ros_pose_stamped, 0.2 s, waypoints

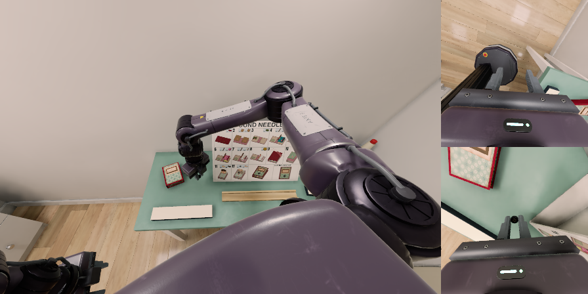R 444 -99 874, -1 0 -100, 35 -94 0, 16. L 252 282 919, 0 0 -100, 98 -19 0, 50. Base. Head -29 52. Camera 121 -35 1484, 54 -30 -79, -48 -88 0
right_pose: {position: {x: 0.4440, y: -0.0992, z: 0.8739}, orientation: {x: -0.984, y: -0.178, z: 0.005, w: 0.001}}
right_gripper: {position: 0.0162}
left_pose: {position: {x: 0.2520, y: 0.2825, z: 0.9190}, orientation: {x: -0.771, y: -0.636, z: 0.001, w: 0.001}}
left_gripper: {position: 0.0500}
base: {forward: 0.0000, left: 0.0000, turn_left: 0.000}
head: {pan: -0.498, tilt: 0.901}

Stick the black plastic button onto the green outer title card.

right_pose: {position: {x: 0.4779, y: -0.0490, z: 0.8740}, orientation: {x: -0.981, y: -0.195, z: 0.001, w: 0.002}}
right_gripper: {position: 0.0103}
left_pose: {position: {x: 0.2520, y: 0.2827, z: 0.9189}, orientation: {x: -0.771, y: -0.636, z: 0.001, w: 0.002}}
base: {forward: 0.0000, left: -0.0001, turn_left: 0.000}
head: {pan: -0.496, tilt: 0.901}
